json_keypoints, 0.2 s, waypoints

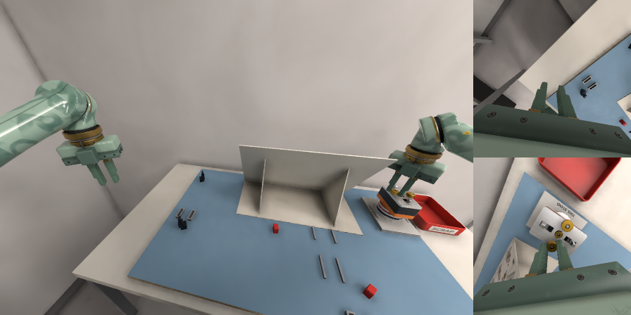R 488 -584 135, 0 0 -100, -89 -45 0, 19. L 576 298 209, 0 0 -100, 25 -97 0, 20. Base. Head -8 31. Camera 177 -13 493, 85 -12 -52, -14 -99 0
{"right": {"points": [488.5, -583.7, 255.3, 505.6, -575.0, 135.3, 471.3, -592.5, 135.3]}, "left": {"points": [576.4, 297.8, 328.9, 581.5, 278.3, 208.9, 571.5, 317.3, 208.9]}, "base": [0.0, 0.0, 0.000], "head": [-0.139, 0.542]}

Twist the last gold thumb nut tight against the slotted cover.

{"right": {"points": [489.2, -582.9, 255.7, 498.9, -580.6, 135.7, 479.4, -585.2, 135.7]}, "left": {"points": [576.1, 298.0, 329.0, 581.1, 278.4, 209.0, 571.2, 317.5, 209.0]}, "base": [0.0, 0.1, 0.000]}
